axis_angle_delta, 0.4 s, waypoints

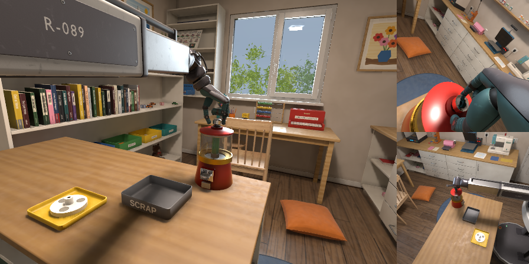R 810 -82 244, 2 1 -100, 32 -95 -1, 20, tips 14 20 122, 15 75 123, 6 35 86, -8 31 78, -18 32 70. Base. Camera 82 -236 380, 93 28 -24, 30 -95 4

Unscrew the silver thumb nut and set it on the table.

position: 0.2 -0.1 0.1; rotation: 0.00 0.01 -1.00 44.2; gripper: 1.2; thumb: 0.1 0.4 0.0; index: 0.0 -0.6 -0.1; middle: 0.0 0.1 0.1; ring: 0.0 0.0 -0.1; little: 0.0 0.0 0.1
base: 0.0 0.0 0.0
